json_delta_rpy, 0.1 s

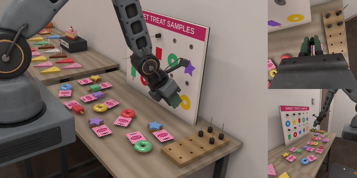R 540 -84 123, 59 -12 -80, -8 -99 10, 15. Camera -63 -700 571, 52 73 -43, 82 -57 3

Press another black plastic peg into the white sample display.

{"arm": {"position": {"x": 0.3, "y": 16.9, "z": 2.5}, "rotation": {"roll": 0.3, "pitch": -4.2, "yaw": 0.1}, "grip": 0.00}}
